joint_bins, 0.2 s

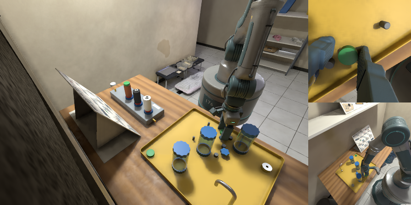R joints -28 27 136 -4 22 -99, 336 156 17, -7 -6 -100, -76 -64 10, 43. Torso joints 142. Base. Camera 857 328 569, -47 -61 -64, -77 63 -4

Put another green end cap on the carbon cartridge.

128 128 128 128 128 128 91 128 128 128 128
